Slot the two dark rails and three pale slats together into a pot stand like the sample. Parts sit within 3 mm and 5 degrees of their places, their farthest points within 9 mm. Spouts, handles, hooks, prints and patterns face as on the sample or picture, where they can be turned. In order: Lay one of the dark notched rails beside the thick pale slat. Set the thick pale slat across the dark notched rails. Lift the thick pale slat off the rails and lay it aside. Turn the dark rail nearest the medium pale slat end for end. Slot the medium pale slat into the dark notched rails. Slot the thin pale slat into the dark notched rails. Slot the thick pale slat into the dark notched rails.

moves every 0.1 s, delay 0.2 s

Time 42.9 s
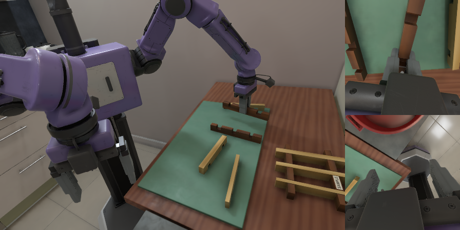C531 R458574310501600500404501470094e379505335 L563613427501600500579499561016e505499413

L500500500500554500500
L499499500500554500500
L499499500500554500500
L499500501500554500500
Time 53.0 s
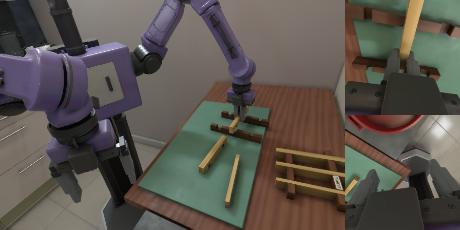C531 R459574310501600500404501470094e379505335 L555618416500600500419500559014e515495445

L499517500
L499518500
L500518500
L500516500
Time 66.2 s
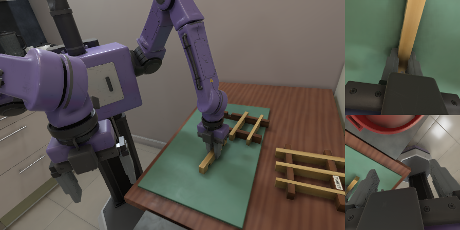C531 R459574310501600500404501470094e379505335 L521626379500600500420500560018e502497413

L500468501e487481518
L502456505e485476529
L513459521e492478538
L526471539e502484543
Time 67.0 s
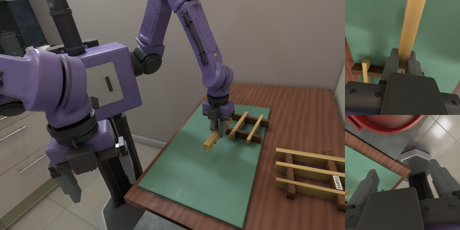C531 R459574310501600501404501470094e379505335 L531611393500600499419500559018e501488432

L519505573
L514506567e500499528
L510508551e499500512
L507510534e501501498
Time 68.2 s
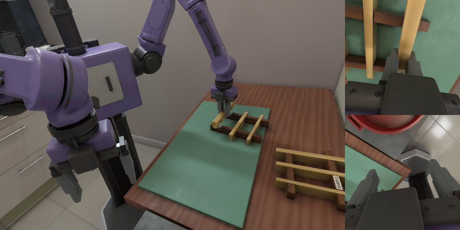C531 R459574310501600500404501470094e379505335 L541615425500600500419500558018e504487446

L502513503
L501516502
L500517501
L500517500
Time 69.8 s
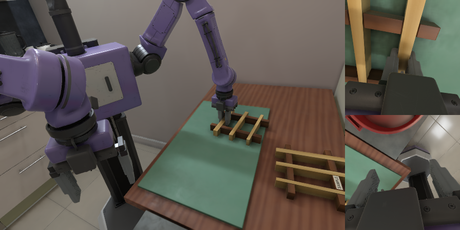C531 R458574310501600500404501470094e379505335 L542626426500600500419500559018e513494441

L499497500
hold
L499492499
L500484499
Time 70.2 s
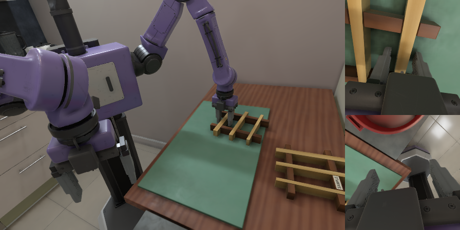C531 R459574310501600500404501470094e379505335 L541626426500600500419500559041e513493442

L501468500
L503454501e464476514
L512443505e457475506
L523440509500500500540e459479495
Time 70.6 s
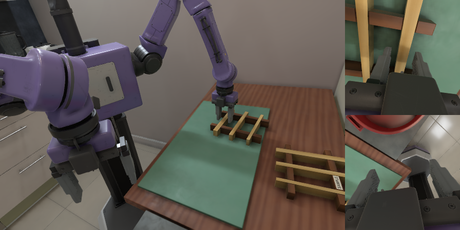C531 R459574310500600501404501470094e379505335 L542620426500600500419500559041e509491444

L534444512500500500540e470486491
L540451513500500500533e483493489
L536464512e493498488
L527475510e498500486
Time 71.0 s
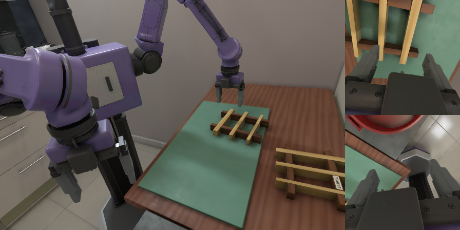C531 R458574310501600500404501470094e379505335 L549601428500600500419500559093e496484445

L515486506e500501489
hold
hold
hold
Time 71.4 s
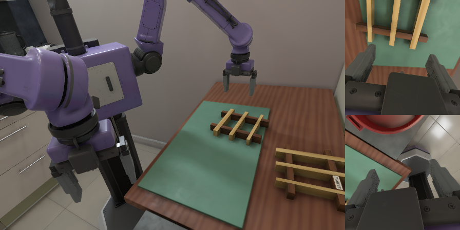C531 R459574310501600500404501470094e379505335 L558593431500600500419500559094e494483441

hold
hold
hold
hold
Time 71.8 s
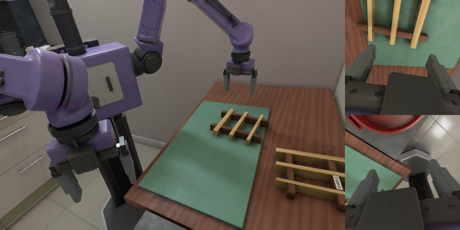C531 R459574310501600500404501470094e379505335 L558593431500600500419500559094e494483441

hold
hold
hold
hold
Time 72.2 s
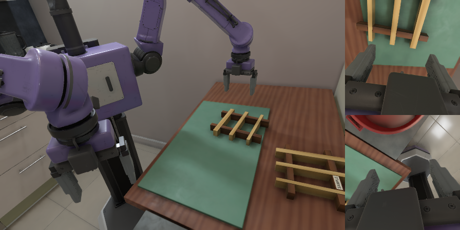C531 R459574310501600500404501470094e379505335 L558593431500600500419500559094e494483441

done
